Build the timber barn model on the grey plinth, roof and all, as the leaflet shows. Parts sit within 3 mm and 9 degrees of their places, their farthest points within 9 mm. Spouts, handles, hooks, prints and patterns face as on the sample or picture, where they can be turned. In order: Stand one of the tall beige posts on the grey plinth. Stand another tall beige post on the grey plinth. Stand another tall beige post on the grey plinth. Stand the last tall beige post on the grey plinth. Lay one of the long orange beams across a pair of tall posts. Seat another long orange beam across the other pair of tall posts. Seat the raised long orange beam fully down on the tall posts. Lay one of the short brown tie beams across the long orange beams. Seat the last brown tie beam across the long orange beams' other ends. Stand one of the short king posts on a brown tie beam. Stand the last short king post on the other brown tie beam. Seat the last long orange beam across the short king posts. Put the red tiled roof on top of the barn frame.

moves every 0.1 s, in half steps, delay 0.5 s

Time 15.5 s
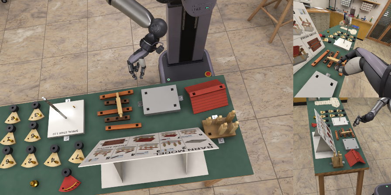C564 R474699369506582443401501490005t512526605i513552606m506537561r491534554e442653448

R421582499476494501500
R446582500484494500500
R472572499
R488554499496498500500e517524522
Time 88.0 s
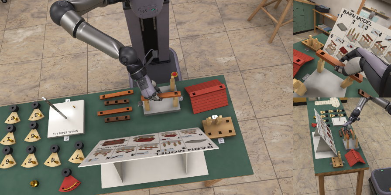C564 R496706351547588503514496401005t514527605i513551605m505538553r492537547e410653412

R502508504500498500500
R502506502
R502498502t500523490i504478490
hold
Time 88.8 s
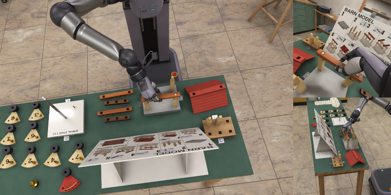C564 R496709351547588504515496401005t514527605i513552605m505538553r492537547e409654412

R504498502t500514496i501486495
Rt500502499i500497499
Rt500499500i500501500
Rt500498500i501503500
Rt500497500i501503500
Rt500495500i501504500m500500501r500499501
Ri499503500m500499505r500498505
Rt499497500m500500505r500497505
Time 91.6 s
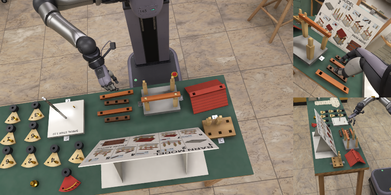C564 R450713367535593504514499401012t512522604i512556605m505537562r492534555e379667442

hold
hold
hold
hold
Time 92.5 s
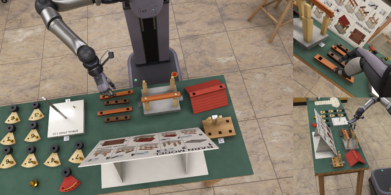C564 R444729369534594504514500401012t512522604i512556605m505537562r492534555e377673446

R500528502
hold
R502508500
R502502500
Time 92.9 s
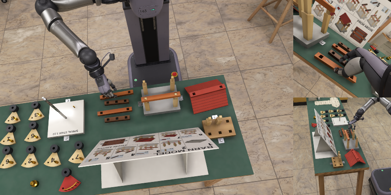C564 R445733369534594504514500401012t512522604i512556605m505537562r492534555e377673444

Rt500504500i500496500
Rt500505500
Rt500505500i500495500
Rt500505500i501495500
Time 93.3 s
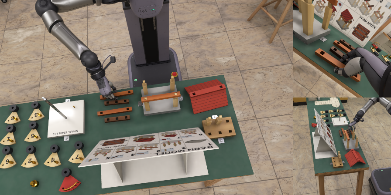C564 R444737369534594505514500401012t512522604i512556605m505537562r492534555e377673443

Rt500507498i501493498
Rt502521492i504480492m500500498r500500498
Rt504533483i506469482m500500497
Rt503529486i504474486r500500497
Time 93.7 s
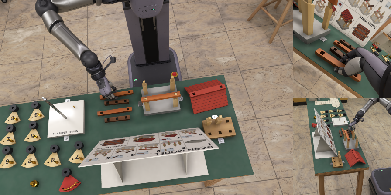C564 R445737369534594504514500401008t513524605i513554605m505537562r492534555e378673443

Rt503519492i501480491m500500497
Rt503515495i501484494m500500497r500500498
Rr500500498
Rm500500497r500500498
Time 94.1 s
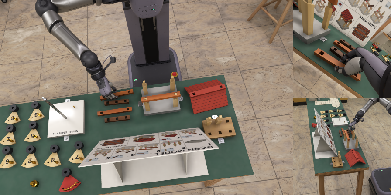C564 R444737369534594505514500401005t513527604i515551605m505537561r492534554e378673443

hold
Rt503517494m500500497r500500498
hold
R502488500
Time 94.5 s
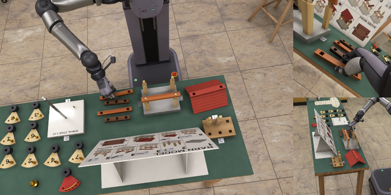C564 R444737369534594504514500401005t512527604i513552605m506537558r492534552e378673443

R502470500m500501498r500501499
R504444500
R508420501
R514402503
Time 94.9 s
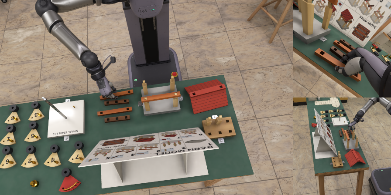C564 R444737369534594504514500401005t513527604i513552605m506537555r492534549e378673443

R520390502r500501499
R530386503
R544386502
R563392504e523450466
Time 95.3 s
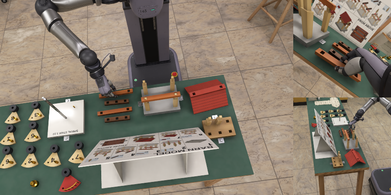C564 R445732369534594504514499401006t513527604i513552605m506538553r492535548e377673444

R583404504502502500500e533438452
R603420504e548428439
R623440504t503520492i504481491r500501500
R635458504500502500500t503524490i505477489
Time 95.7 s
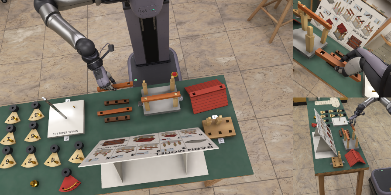C564 R448715369534594504514499401006t513527604i513552605m506538552r492535547e377671445

R643472504500504500500t503527488i503474486
R641488504t506530486i500471484
R631506505500504500500t508533483i506469482
R605524505t508535481i506468481
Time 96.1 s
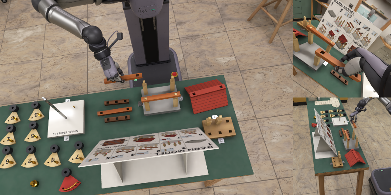C564 R464698370534594505513500401005t513527604i515552605m506538552r492536547e384658435

R567540503
R532538503
Rt503529486i505474486r500500499
Rt501521491i503480491m500501499
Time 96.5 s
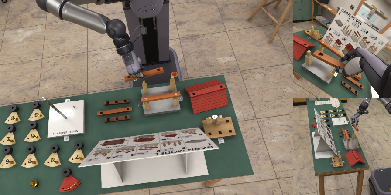C564 R486696370533594504511501401005t512527604i514551605m506538552r492536547e400645423

Rt500516494i502485494
hold
Rt503516494m500499501
hold
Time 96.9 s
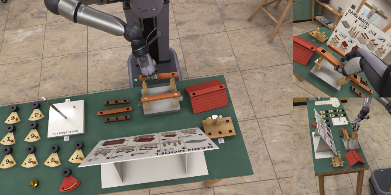C564 R494701370533594504511501401005t515527604i513551605m506538552r492536547e407644418

R500496502500506500500
R500494502500512502500
R500490502503522506500
R498490502503526508500
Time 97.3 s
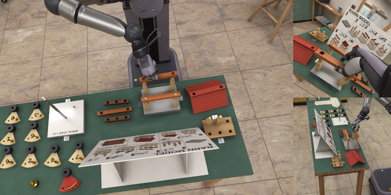C564 R494702370534594504511500401006t513527604i513552605m506539552r492536546e408644418

R500496502503526506500
R500506502502518504500
R500510502
hold
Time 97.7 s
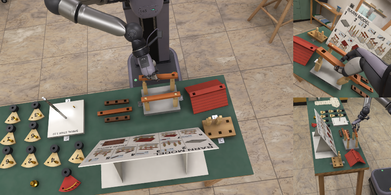C564 R494701370533594503505501400005t515527604i513552605m506538553r492536546e409643418

hold
R502500502500502500500t500516495i503484494
R502498502
hold
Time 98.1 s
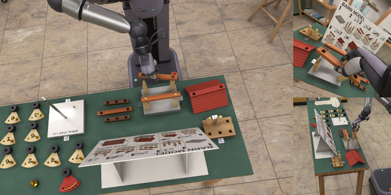C564 R494701370531595500494502400005t515527604i513552605m506538553r492536546e411641418

hold
R502496502500496500500
R502496502498490500500e488510501
R502492502496482498500
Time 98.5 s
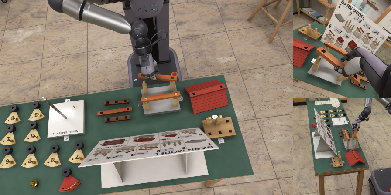C564 R494702370530595500492503400005t514527604i513552605m506538553r492536546e412641417

R502492502494474499500
R502490502492470499500
R502492502492470497500
R504500502494476497500
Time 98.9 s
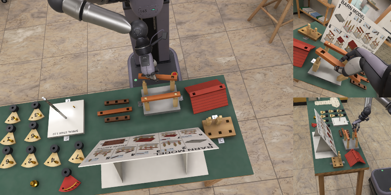C564 R494702370531595501494503400005t514527604i513552605m506538553r492536546e412641417

R502508500496484498500
hold
R502506502
hold
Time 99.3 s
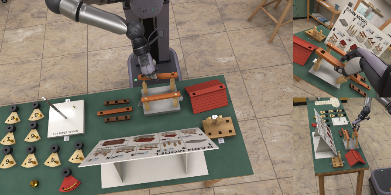C564 R494701371531595502509499400005t514527604i513552605m506538553r492536546e408643418

hold
hold
hold
R502504500502502500500
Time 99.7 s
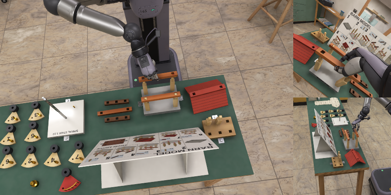C564 R494702370532595502516497401005t514527604i513552605m506538553r492536546e406645418

R502508500502504500500
R502512500
R502512502
R502514502500502500500
R502514502
R502514502
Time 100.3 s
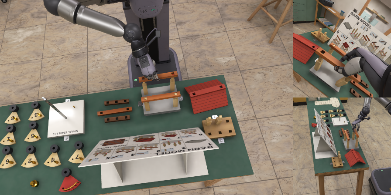C564 R494702371532595503515498401005t514527604i513552605m506538553r492536546e407645418

R502514502
R502498502t501518493i503482493
R502494500t500516494i502484494
hold
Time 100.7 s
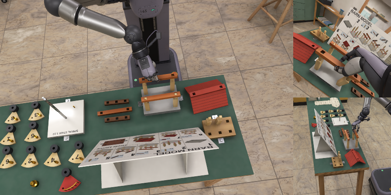C564 R494704370532595503514498401005t514527604i513552605m506538553r492536546e407646418

hold
hold
hold
hold
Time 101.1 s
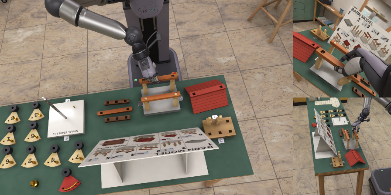C564 R494706371532595503514498401005t514527604i514552605m506538553r492536546e407646417

hold
R502500502
R502502502500498500500
R502506502
R502508502500500502500
R502510502498500504500
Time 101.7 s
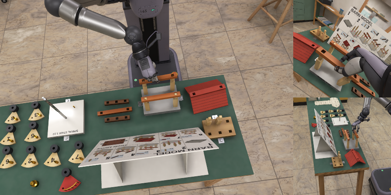C564 R494705370532595502514498401005t513527604i513552605m506538553r492536546e407646417

R502512504499502506500
R502512504499502506500
R502512502499502508500
R502512502
R502510502499502506500
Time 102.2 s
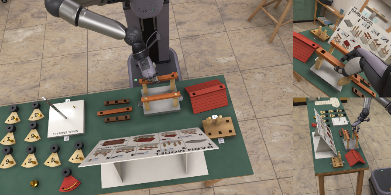C564 R494706370532595503514498401005t513527604i513552605m506538553r492536546e407646417

Rt502518494i503482493
Rt502521492i504478491
R502498500500500498500t503526488i505474487
R502498500502498498500
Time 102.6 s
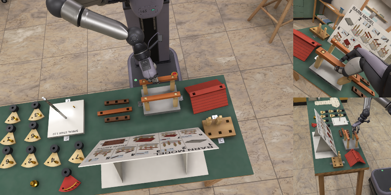C564 R494708371528596501513498401005t513527604i513552605m506538553r492536546e409645416

Ri505474487
R504500502
R504500502500500500500
hold
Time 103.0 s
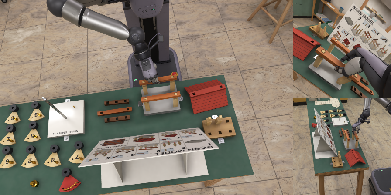C564 R494708371527596501513497401005t513527604i513552605m506538553r492536546e410645416

Rt502515495i503485494
Rt500501500i500498500
Rt500499500i500501500
Rt500497500i500502500
Rt500497500i500503500
Rt500497500i500503500
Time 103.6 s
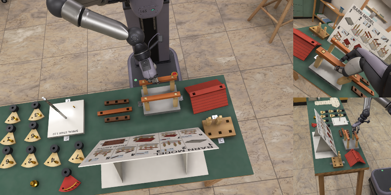C564 R494708371528596501513498401005t513527604i513552605m506538553r492536546e409645416

hold
Rt500497500m500499504r500499504
Ri500501500m500498506r500497505
Rm500498506r500498506
R502494502500502500500i500501500m500500505r500499505
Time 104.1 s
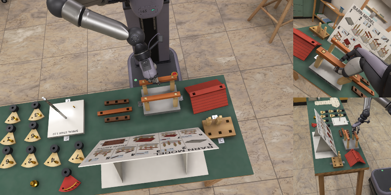C564 R494709371528596502513498401011t513523604i513556605m506538553r492536546e409645416

R502484502500506500500m500500502r500500504
R502476502500514500500t500492500i500508500m500500502
R502474502502526502500t500484500i500516500m500500502
R502478502502536502500t500476500i500523500m499501502r500500501
R502484504502544504500t500478500i500521499
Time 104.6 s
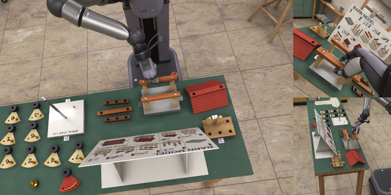C564 R494709371528596501513498401013t513521604i513557605m506535558r492534552e409645416

R502488504502546504500i500513499m500501501
R502490504502548504500
R502492502502548502500
R502494502502548502500
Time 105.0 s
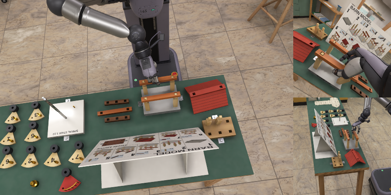C564 R494705371528596500504498400028t513511604i513568606m506536561r492534555e412642416

R502494502502548502500
R502496504502548504500
R504496504502550504500
R504496502502550504500
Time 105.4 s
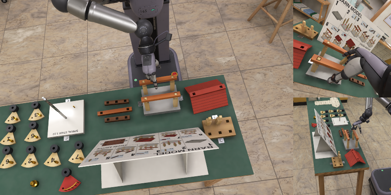C564 R494703371525597494478500402056t513493604i513585605m505537562r492534555e419638416

R504496502502548504500
R502496502502548502500
R502496502502548502500
R502498502502548502500
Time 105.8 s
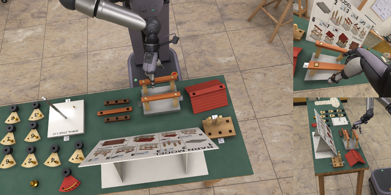C564 R494703371523597490456501410056t513493604i513585605m505537562r492534555e425636415

R502498502504548504500
R504498502504548504500
R504498502504548504500
R504496502502548502500
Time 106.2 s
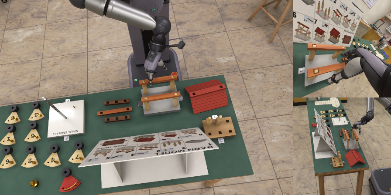C564 R494702371517597485430501428056t513493604i513585605m505537562r492534555e436634414

R502496502502548502500
R502498502502546502500
R502502502502540504500
R502506502502530502500
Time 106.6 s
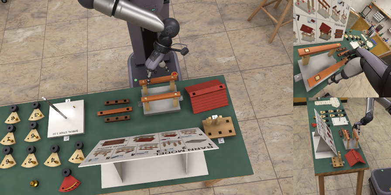C564 R494702371511598483413501450056t513493604i513585605m505537562r492534555e443635413

R500506502500520502500
hold
R500502502
R502500502500502500500
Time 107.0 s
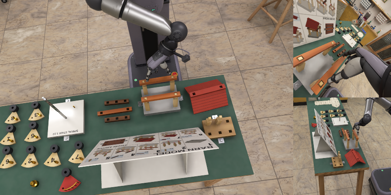C564 R494702371506598482404501472056t513493604i513585605m505537562r492534555e448637412

hold
hold
hold
R500502502
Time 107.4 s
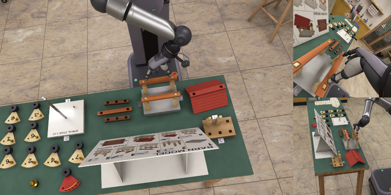C564 R494703371502598482401500486056t513493604i513585605m505537562r492534555e452638411

R498508502500498500500
R498512502
R498512502
R500512502
R500514502
